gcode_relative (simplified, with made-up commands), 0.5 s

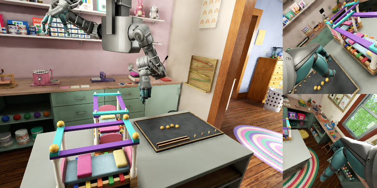R 544 49 516, 0 0 -100, 100 0 0, 96, tips 15 -12 123, 21 106 124, 4 106 125, -13 107 122. L 344 488 190, 1 0 -100, -71 -71 -1, 22, tips 15 -20 124, 16 -70 125, 7 -44 74, -10 -40 66. Base. Camera 1006 909 507, -79 -51 -34, -56 82 6

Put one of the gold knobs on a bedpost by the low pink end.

T2 G91 G1 X-55.0 Y77.6 Z-63.2 A-0.5 B0.4 C-0.6 S20.0
T2 M100 (thumb) 0.0 -2.2 0.4
T2 M100 (index) 0.1 -1.4 0.6
T2 M100 (ring) -0.1 -0.1 1.1
